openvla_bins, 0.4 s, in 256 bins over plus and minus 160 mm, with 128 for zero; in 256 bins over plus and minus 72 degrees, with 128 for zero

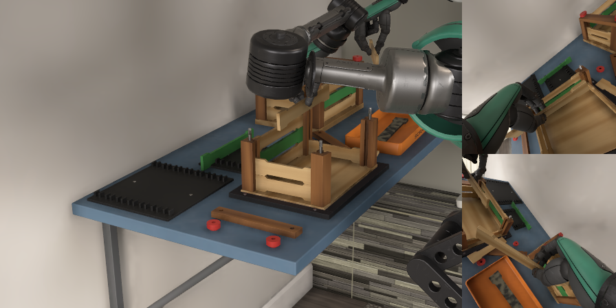R 350 -258 1904, 3 94 34, -99 -1 14, 2, tips 14 37 124, 23 54 125, 6 55 125, -10 39 58, -22 42 51. L 156 -117 1645, 3 94 33, 85 15 -51, 3, tips 15 -37 124, 24 -54 126, 7 -55 126, -9 -38 59, -21 -40 55. Base. Camera 667, -3 -94 -35

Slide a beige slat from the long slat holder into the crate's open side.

128 128 128 128 128 128 0 128 128 128 128 128 128 128 128 128 128 128 128 128 128 128 183 148 120 127 129 127 0 128 128 128 128 128 128 128 128 128 128 128 128 128 128 128 128 128 128
